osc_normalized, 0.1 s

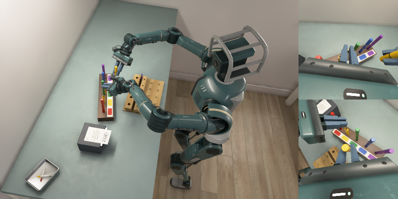R 619 -13 208, 26 58 -77, 91 -41 0, 15. L 657 84 184, 84 -23 -50, -27 -96 0, 6. Base. Camera 295 893 1219, 7 -60 -80, -97 -21 7

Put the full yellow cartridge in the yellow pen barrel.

[-0.008, 0.038, 0.000, 0.004, 0.004, 0.020, 0.99, 0.017, 0.029, 0.000, 0.000, 0.000, -0.033, 0.89, 0.000, 0.000, 0.000]
